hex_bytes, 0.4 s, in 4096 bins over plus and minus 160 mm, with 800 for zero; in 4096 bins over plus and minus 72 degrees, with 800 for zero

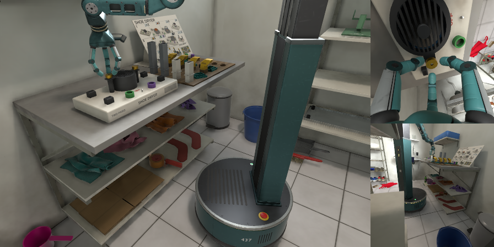R -311 263 871, 6 98 -20, 23 -21 -95, 39, tips 0 -28 152, 24 14 152, -24 14 153. Base. Camera 1199, -1 50 86, 100 2 0

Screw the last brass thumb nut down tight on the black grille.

7FC7FB803802814796BC7800800800800800800800800800800800800
